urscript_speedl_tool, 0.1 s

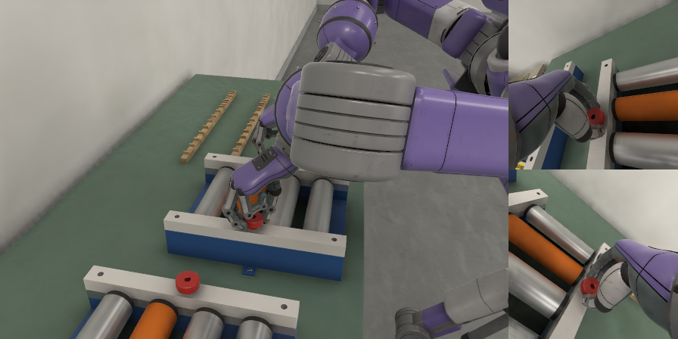R 52 444 812, 0 100 0, -99 0 12, 26, tips 15 26 124, 24 66 125, 6 66 125, -10 40 60. L 2 444 590, 0 100 0, 96 0 28, 26, tips 16 -26 124, 24 -67 125, 6 -68 125, -10 -40 59. Base. Camera 1345, 0 51 86, 100 -1 0

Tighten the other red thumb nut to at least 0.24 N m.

speedl(in_tool([0.003, 0.003, 0.001, 0.01, 0.00, 0.57]), a=5) # right
rq_move(226) # right
set_thumb([-0.001, -0.014, 0.010]) # right
set_index([0.000, 0.000, 0.000]) # right
set_middle([0.000, 0.000, 0.000]) # right
set_ring([0.000, 0.000, 0.000]) # right
speedl(in_tool([0.000, 0.000, 0.000, 0.00, 0.00, 0.56]), a=5) # left
rq_move(225) # left
set_thumb([0.000, 0.010, 0.005]) # left
set_index([0.000, -0.010, 0.000]) # left
set_middle([0.000, 0.000, 0.000]) # left
set_ring([0.000, -0.006, -0.011]) # left
set_base([0.000, 0.000, 0.00])
